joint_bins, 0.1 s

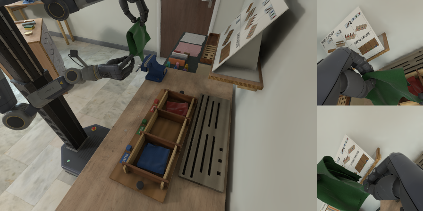R joints 20 19 -57 103 -28 -19 137, 539 70 377, 40 90 18, 91 -40 0, 0, tips 13 43 124, 20 50 126, 3 48 126, -12 47 121, -28 49 109. L joints 35 105 -65 99 56 -95 67, 557 137 492, 30 5 -95, -94 -17 -31, 0, tips 15 -44 122, 20 -59 125, 4 -58 125, -13 -54 122, -28 -56 109. Torso joints 741. Base. Camera 851 -439 720, -23 64 -74, 94 35 1

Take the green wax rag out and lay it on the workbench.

135 134 121 131 143 123 116 1 128 128 128 128 128 128 128 128 128 128 128 128 128 128 128 130 126 129 129 128 130 129 0 128 128 128 128 128 128 128 128 128 128 128 128 128 128 128 128 128 128 128
